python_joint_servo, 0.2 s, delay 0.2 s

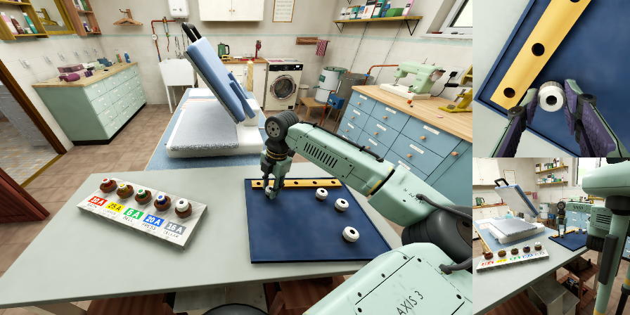R joints 73 100 -79 111 103 -96 -87, 661 -126 51, 0 0 -100, -80 -59 0, 34. Torso joints 580. Base. Camera 243 -1 504, 80 -1 -60, -1 -100 0
arm.servo_j([1.271, 1.746, -1.380, 1.933, 1.803, -1.681, -1.516])
arm.gripper.move(0.034)
torso.move(0.580)
base.move(0.000, 0.000, 0.000)

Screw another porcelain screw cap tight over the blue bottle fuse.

arm.servo_j([1.265, 1.784, -1.343, 1.916, 1.850, -1.704, -1.530])
arm.gripper.move(0.029)
torso.move(0.581)
